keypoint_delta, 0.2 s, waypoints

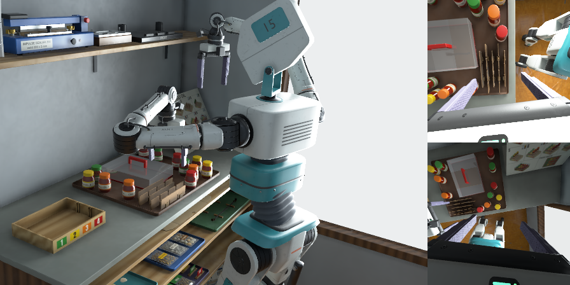R 24 400 1896, 0 100 0, 72 0 69, 128. L -129 654 1633, 6 100 3, 92 -4 -38, 128. Base. Camera 1679, 3 33 94, 100 -8 0

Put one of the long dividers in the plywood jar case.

R500500500 L512502506485504485494496506 B500500500
